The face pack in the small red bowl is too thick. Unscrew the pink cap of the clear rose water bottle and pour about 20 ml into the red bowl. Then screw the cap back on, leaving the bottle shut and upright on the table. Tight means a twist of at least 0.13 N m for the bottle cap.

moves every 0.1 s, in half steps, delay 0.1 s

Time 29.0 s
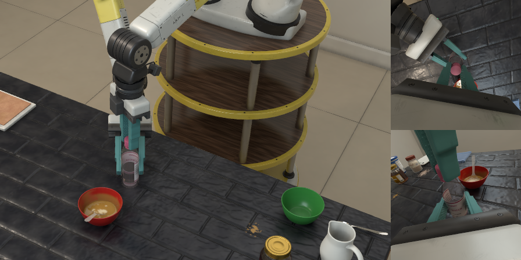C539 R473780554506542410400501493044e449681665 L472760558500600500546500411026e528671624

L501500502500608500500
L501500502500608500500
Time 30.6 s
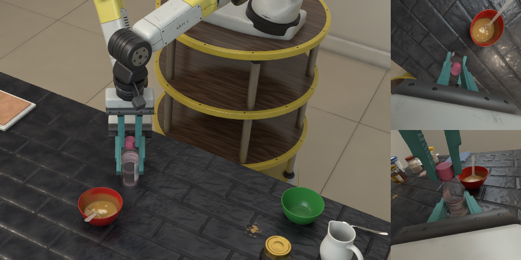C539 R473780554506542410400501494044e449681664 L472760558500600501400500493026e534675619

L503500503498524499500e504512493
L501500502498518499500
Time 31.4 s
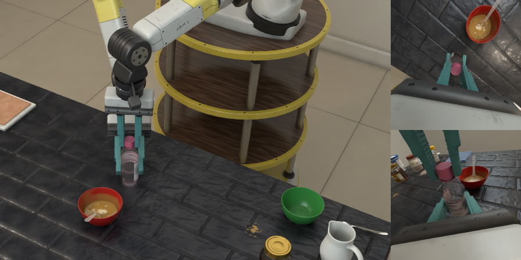C539 R472780554507543410400500492044e449681665 L472760558500600500400500502026e535675618

hold
hold
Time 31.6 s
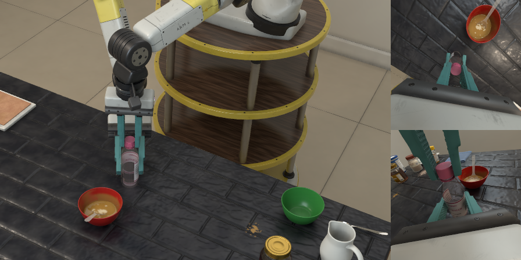C539 R473780554506543410400500493044e449680665 L472760558500600501400500503026e535675618

hold
hold
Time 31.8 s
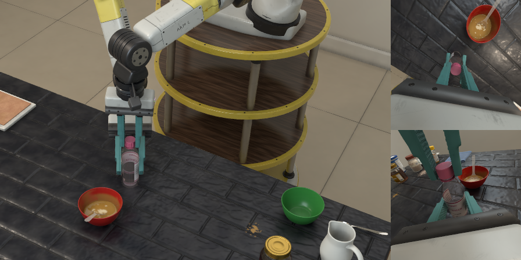C539 R473780554506543410400500493044e449680665 L472760558500600501400500503038e535675618

hold
hold
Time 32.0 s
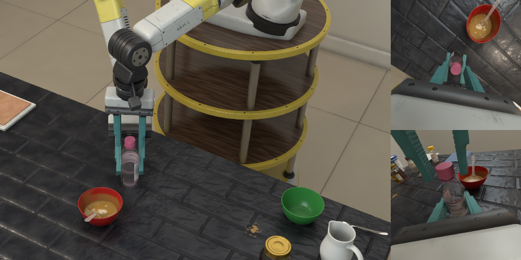C539 R473780554506543410400500494044e449680664 L472760558500600501400500503044e535675618

hold
hold
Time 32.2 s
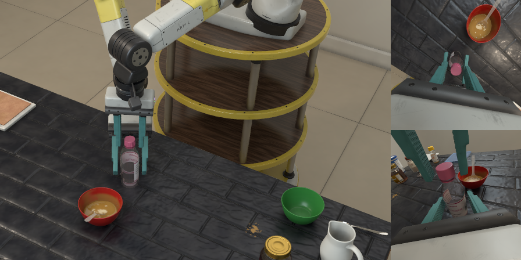C539 R473780554506543410400500494060e449680664 L472760558500600501400500502044e535675618

hold
R501498504 L501496502498500499503
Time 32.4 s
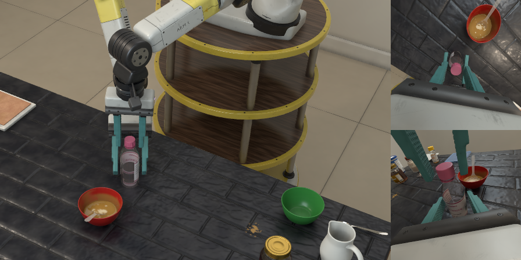C539 R473780554506543410400500494060e450680664 L472760558500600501400500502044e535675618

R500496515 L501486502
R498492529500500500504 L503470503500500500511
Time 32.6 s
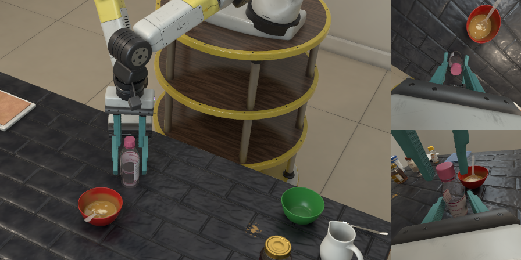C539 R473780554506543410400500494060e449680664 L472760558500600500400500502044e535675618

R497484549 L512448503
R497476565498500499513 L520430503499500502509
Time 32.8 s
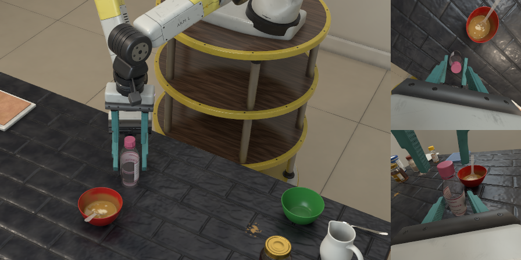C539 R472779558506543410400500494060e449679666 L472756558500600501400500502055e536674618

R497470574 L534424503
R497464574500500500525 L548430505500500500508
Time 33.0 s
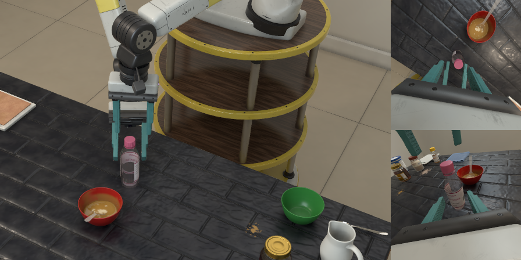C539 R472777566506542410400500494061e447675669 L475748558499600500400499502063e538669619

R498460568 L559442506
R499460558500498500505 L561456506500500500503
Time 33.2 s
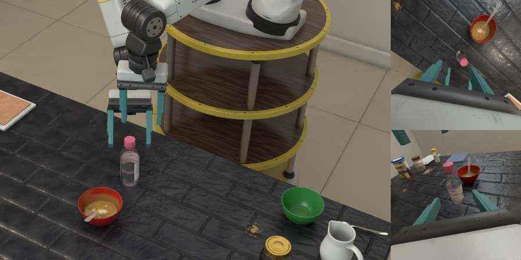C539 R471772574505543410400500494085e445669674 L481741559500600500400500502071e543663620

R499468541 L548472505
R500478525500500500500 L532484505
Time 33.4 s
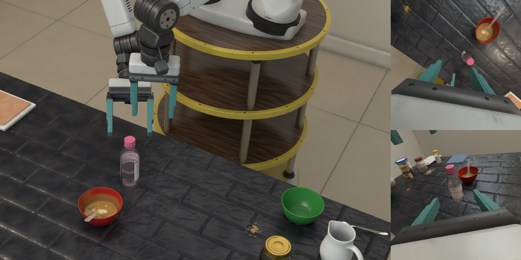C539 R471768580506543410400500493090e444664678 L487737559499600500400499502074e548657621

R499490512 L516494502
hold
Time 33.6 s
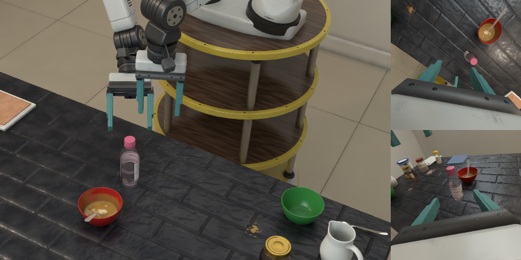C539 R471767582506543410400500494090e444661681 L490735559499600500400499502074e552654622

hold
R502498501
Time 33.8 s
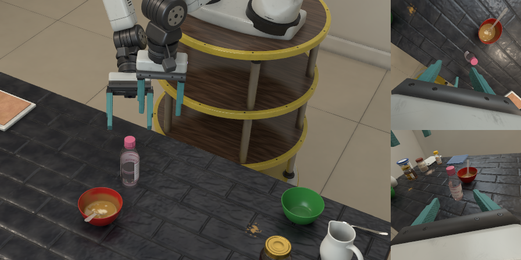C539 R470767582506543410400500494090e444661681 L490735559499600500400499502074e552654622

hold
hold
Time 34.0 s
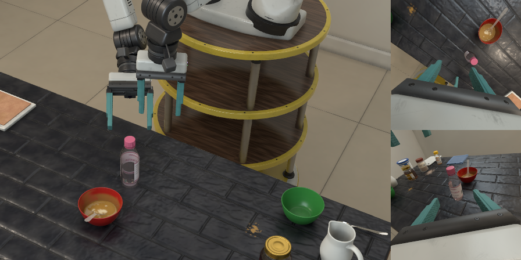C539 R471767582506543410400500494090e444661681 L490735559500600500400500502074e552654622

hold
hold
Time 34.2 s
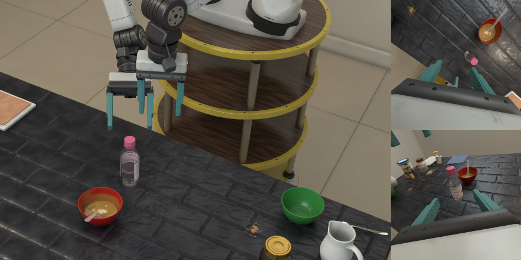C539 R471767582506543410400500494090e444661681 L490735559500600500400500502074e552654622

hold
hold
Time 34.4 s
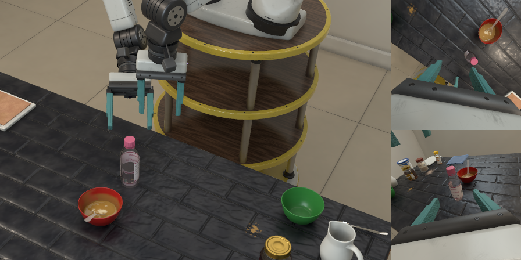C539 R471767582506543410400500494090e444661681 L490735559500600500400500502074e552654622

hold
hold
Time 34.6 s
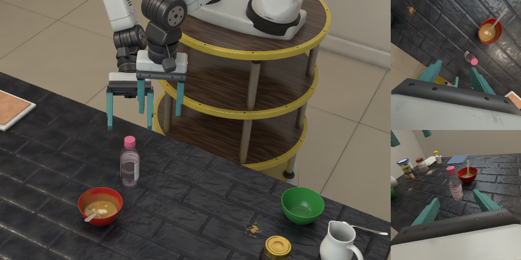C539 R471767582506543410400500494090e444661681 L490735559500600500400500502074e552654622

hold
hold
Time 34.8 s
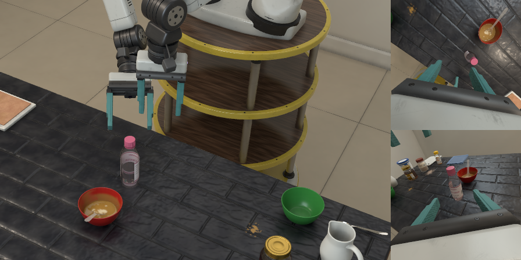C539 R471767582506543410400500494090e444661681 L490735559500600500400500502074e552654622

hold
hold
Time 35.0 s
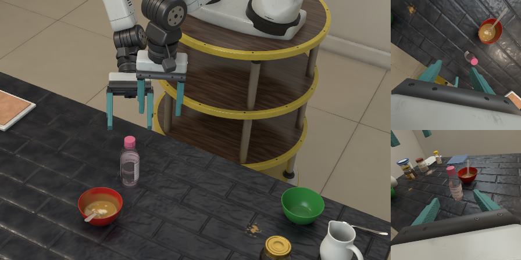C539 R471767582506543410400500494090e444661681 L490735559500600500400500502074e552654622

done
